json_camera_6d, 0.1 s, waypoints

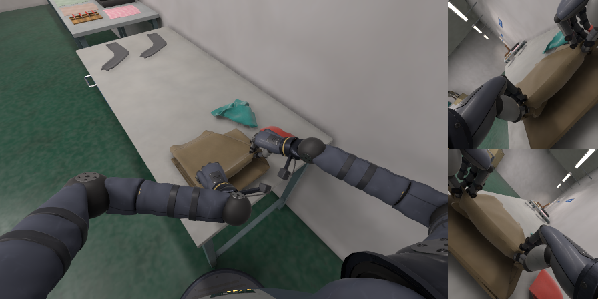R 110 8 721, -24 33 91, -75 -66 4, 0, tips 23 35 124, 22 53 126, 3 47 126, -13 47 122, -28 49 109. L -41 99 649, -23 33 92, 34 91 -24, 1, tips 13 -35 124, 21 -50 126, 3 -51 127, -13 -48 122, -27 -49 110. Base. Head -12 52. Camera 1454, 0 -62 -79
{"right": {"position": [0.110, 0.008, 0.721], "rotation": [-0.617, 0.674, -0.405, -0.749, -0.661, 0.041], "gripper": 0.000, "thumb": [0.023, 0.035, 0.124], "index": [0.022, 0.053, 0.126], "middle": [0.003, 0.047, 0.126], "ring": [-0.013, 0.047, 0.122], "little": [-0.028, 0.049, 0.109]}, "left": {"position": [-0.041, 0.099, 0.649], "rotation": [0.913, -0.257, 0.318, 0.340, 0.909, -0.242], "gripper": 0.001, "thumb": [0.013, -0.035, 0.124], "index": [0.021, -0.050, 0.126], "middle": [0.003, -0.051, 0.127], "ring": [-0.013, -0.048, 0.122], "little": [-0.027, -0.049, 0.110]}, "base": [0.000, 0.000, 0.000], "head": [-0.209, 0.907]}

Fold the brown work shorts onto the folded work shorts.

{"right": {"position": [0.116, 0.017, 0.721], "rotation": [-0.617, 0.674, -0.406, -0.752, -0.658, 0.049], "gripper": 0.000, "thumb": [0.021, 0.078, 0.099], "index": [0.017, 0.022, 0.110], "middle": [0.006, 0.034, 0.117], "ring": [-0.013, 0.048, 0.122], "little": [-0.028, 0.049, 0.109]}, "left": {"position": [-0.035, 0.109, 0.649], "rotation": [0.912, -0.254, 0.322, 0.335, 0.913, -0.231], "gripper": 0.000, "thumb": [0.021, -0.081, 0.098], "index": [0.018, -0.023, 0.111], "middle": [0.006, -0.034, 0.118], "ring": [-0.012, -0.047, 0.122], "little": [-0.028, -0.050, 0.109]}, "base": [0.000, 0.000, -0.001], "head": [-0.207, 0.906]}
